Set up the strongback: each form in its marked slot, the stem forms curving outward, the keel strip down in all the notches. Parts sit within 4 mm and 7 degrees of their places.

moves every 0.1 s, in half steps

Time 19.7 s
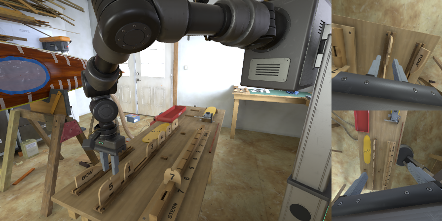C516 R551468502500600500600500495110e619401486 L456591366501600500409500542032e485482329

L494574498
L502550501
L502524501
L503508499
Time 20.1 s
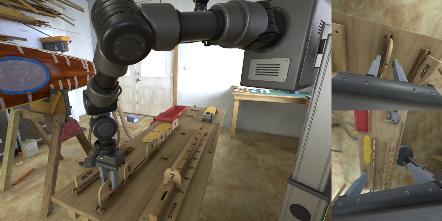C516 R552468502500600500600500495110e619401486 L455603366500600500408500540032e482487335

L503500499500500500500
L502500501
hold
L500500500500500500468
hold
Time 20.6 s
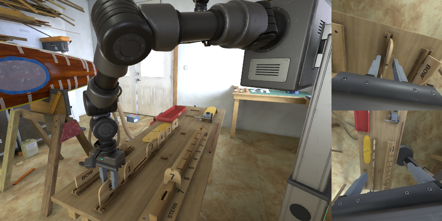C516 R551468502500600500600500495110e619401486 L455603366500600500408500539032e482487335

hold
hold
hold
hold
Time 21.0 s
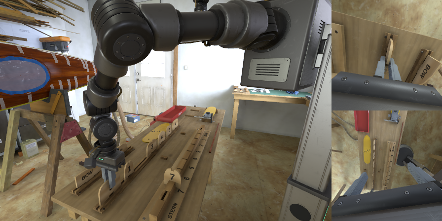C516 R552468502500600500600500495110e619401486 L455603365500600500408500539006e482487335

hold
hold
L502490501
L502472501
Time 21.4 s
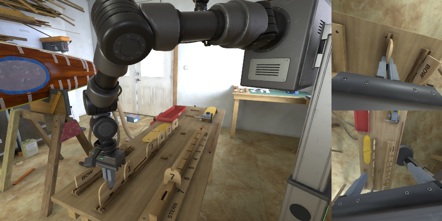C516 R551468502500600500600500495110e619401486 L455602366500600500408500540005e482486335

L510448507500506500500
L528428517500518500500
L555422532500536500500
L581430548500552500500
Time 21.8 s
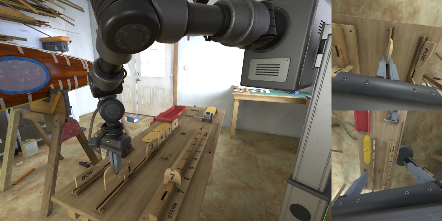C516 R552468502500600500600500495110e619401486 L462588370500600500416500555005e485482328

L601444561500566500500
L611458566501572498500
L615468569501574498500
L615478569499574497500e466504556
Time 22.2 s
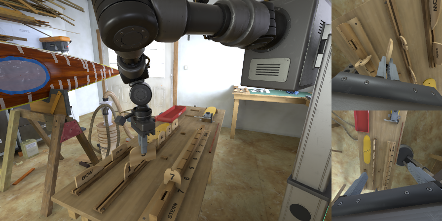C516 R552468502500600500600500495110e619401486 L485579383499600500454499589005e485481329

L615486569499574497500e458508581
L615492569500576500500e453514605
L617504568500576500500e454528634
L613514569501574498500e461538658
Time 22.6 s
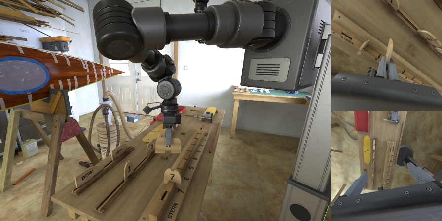C516 R552468502500600500600500495110e619401486 L509579397499600500506500600005e475484350

L602528561499566497500
L585544550501554498500
L555552532500534500500
L527548515500516500500
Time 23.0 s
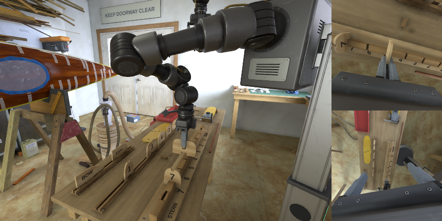C516 R552469502500600500600500495110e619400486 L524588407500600499539501592005e473496378

L508532502
L501516498
hold
hold
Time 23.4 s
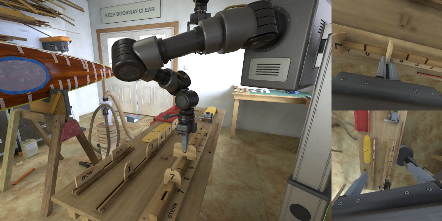C516 R551468501500600500600500495110e619400486 L524591406500600500539500592005e474499379

hold
hold
hold
hold
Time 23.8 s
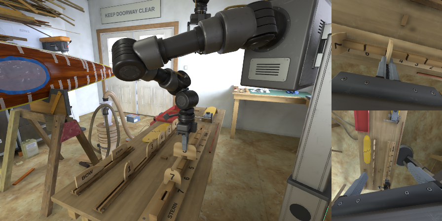C516 R552468502500600500600500495110e619400486 L524591407500600500539500592005e474499379

L500502500
L502506501
L502510501
L502512501
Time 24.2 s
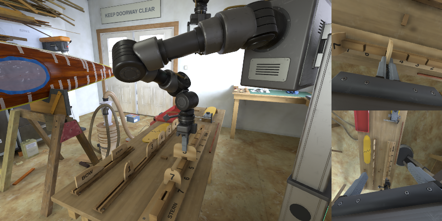C516 R552468502500600500600500495110e619400486 L524593407500600500539500592005e474500379

L500512500
L500510500
L500510500
L500512500
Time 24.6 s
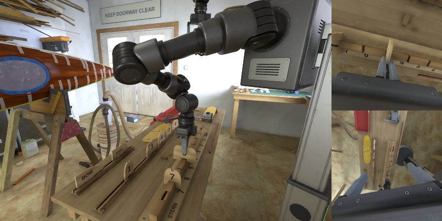C516 R552468502500600500600500495110e619400486 L524595407500600500539500592005e475502379

L500512500
L500512500
L500512500
L502510501
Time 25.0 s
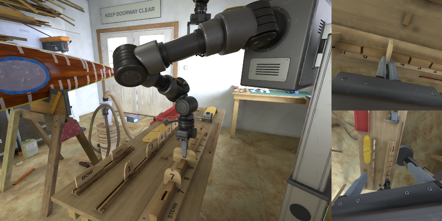C516 R552468502500600500600500495110e619400486 L524598407500600500539500592005e475504378

L502506501
L500502500
hold
hold
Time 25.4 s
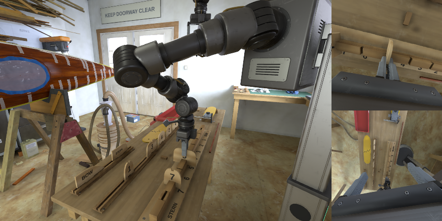C516 R552468502500600500600500495110e619400486 L524598407500600500539500592005e475504378

L500500500500500500526
hold
hold
hold
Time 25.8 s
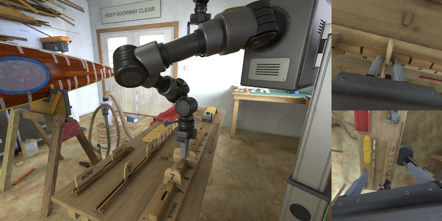C516 R552468502500600500600500495110e619400486 L524598407500600500539500592031e475504378

hold
hold
L502490501
L502474501
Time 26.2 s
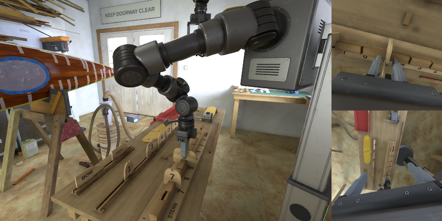C516 R552468502500600500600500495110e619400486 L524597407500600500539500592031e475504378

L494452505500494500500
L481430513500480500500e485442508
L464426527500460500500e484430503
L448438540500438500500e487434494
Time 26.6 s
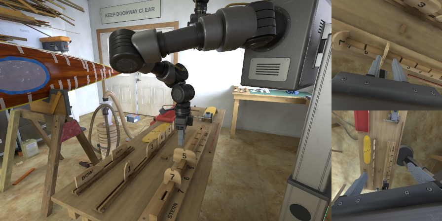C516 R552468502500600500600500495110e619400486 L519584410500600500520500598031e473493379

L436458549500426500500e493452489
L429474553500420500500e494460492
L429488553500418500500
L431498552500420500500
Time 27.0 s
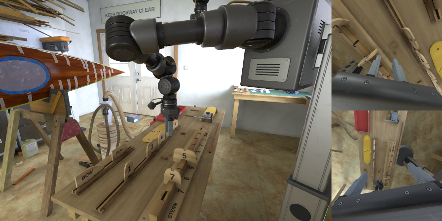C516 R552468502500600500600500495110e619401486 L505579421500600500464500593031e472485377

L433506553500422500500
L431516552500420500500
L434532551500422500500
L434554551500422500500
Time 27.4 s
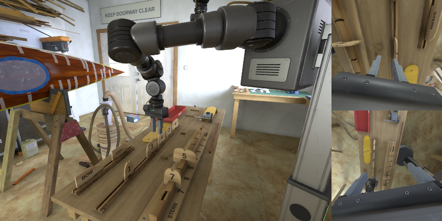C516 R552468502500600500600500495110e619401486 L491584432501600500420501559031e472486380

L448572538499440502500
L470584522499466502500e509544530
L489580507501488503500e510540522
L500564500
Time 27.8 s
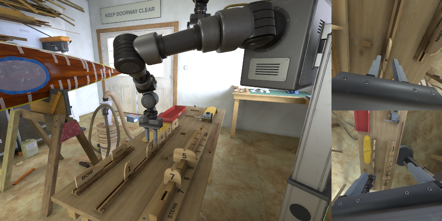C516 R551468502500600500600500495110e619400486 L485600436500600500408500539031e474495387

L503540499
L503516499
hold
hold
L500500500
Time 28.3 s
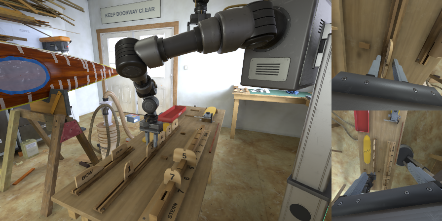C516 R552468502500600500600500495110e619400486 L485603436500600500408500540031e474498387

L500500500500500500468
hold
hold
hold
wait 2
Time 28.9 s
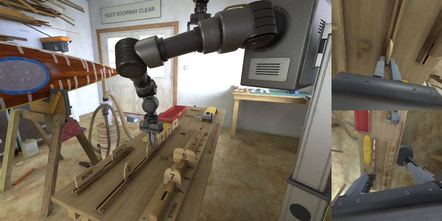C516 R552468502500600500600500495110e619400486 L485603436500600500408500540007e474498387

hold
hold
L500496500
L500480500
L504460501500502500500
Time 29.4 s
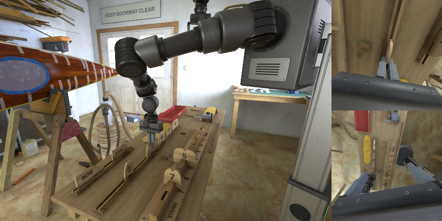C516 R552468502500600500600500495110e619400486 L485602436500600500408500540005e474497387

L520434502500516500500
L541416502500534500500
L569416507500556500500
L591432510498574499500e497460537
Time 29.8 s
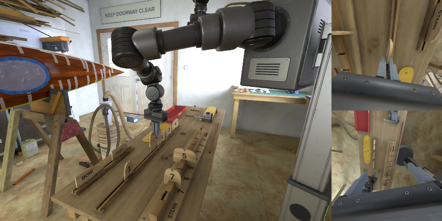C516 R551468502500600500600500495110e619400486 L493587437500600501419499559005e473489386

L601452511498584499500
L601466511498586499500
L602478509498586499500e516482583
L602488509498586499500e523484595
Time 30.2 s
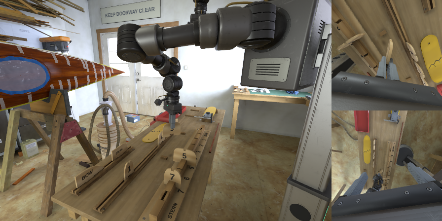C516 R552468502500600500600500495110e619400486 L514579439500600500467500594005e474485400

L602500509501586498500e534498599
L598514508501582498500
L587536508500572500500
L572554506500558500500
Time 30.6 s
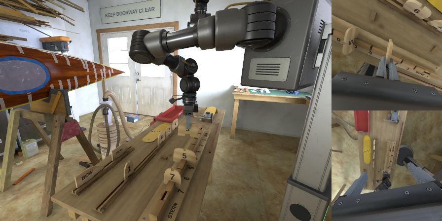C516 R552468502500600500600500495110e619400486 L534582440500600500525500597005e482488420

L541556502500534500500
L516544501501514498500
L502524501
hold
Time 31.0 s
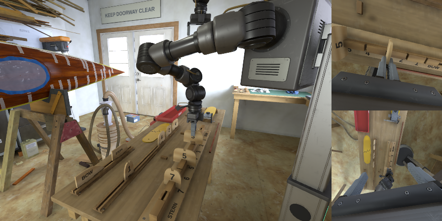C516 R552468502500600500600500495110e619400486 L539591441500600500540500592005e486497423

L500500500
hold
hold
hold
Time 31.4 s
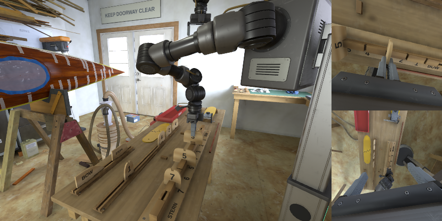C516 R552468502500600500600500495110e619400486 L539591441501600500540500592005e486497423

hold
L500504500
L500506500
L502510501
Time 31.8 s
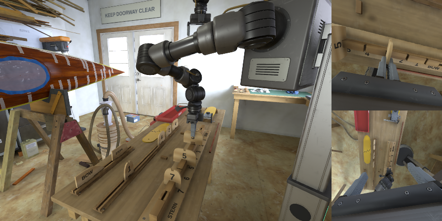C516 R552468502500600500600500495110e619400486 L539592441501600500540500592005e486498423

L500510500
L500512500
L500512500
L500512500
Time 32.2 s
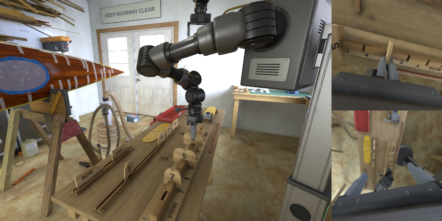C516 R552468502500600500600500495110e619400486 L539594441501600500540500592005e486500423

L500512500
L500512500
L501512498
L500512500
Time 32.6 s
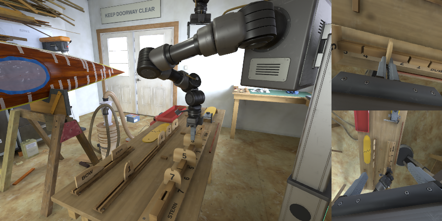C516 R552468502500600500600500495110e619400486 L539597441501600500540500592005e487502422

L500510500
L500508500
hold
hold
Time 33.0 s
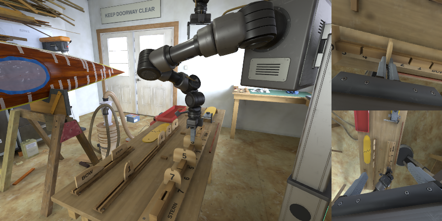C516 R552468502500600500600500495110e619400486 L539598441501600500540500592005e487503421

L500502500500500500526
hold
hold
hold
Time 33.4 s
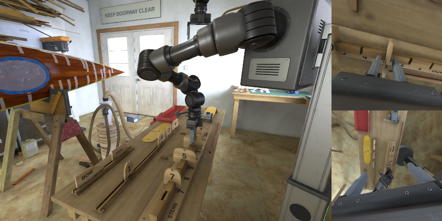C516 R552468502500600500600500495110e619400486 L539598441501600500540500592031e487503421

L503496499
L503482499
L499462502500498500500
L487440508500486500500e489442509
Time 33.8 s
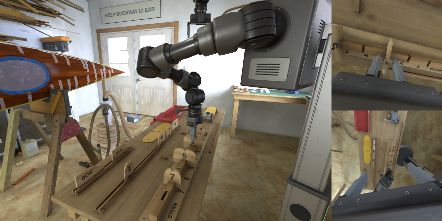C516 R552468502500600500600500495110e619400486 L539593441501600500538499592031e486501422

L472424516500470500500e485426502
L452432527499448502500
L437448535498430499500
L427468540498422499500
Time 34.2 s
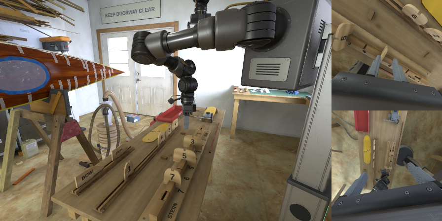C516 R552468502500600500600500495110e619400486 L528580447500600500499500600031e482487419

L424480541500420500500
L427492540500422500500
L425500539500420500500
L426512542499420502500
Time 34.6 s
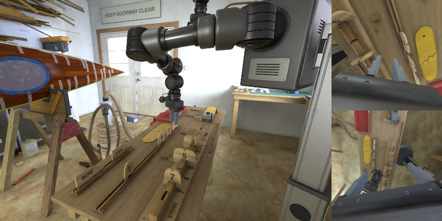C516 R552468502500600500600500495110e619400486 L513579455501600500445501583031e479485413

L427524540499422502500e501512498
L429542539500424500500e505522506
L434562538502428501500
L457578524501452503500
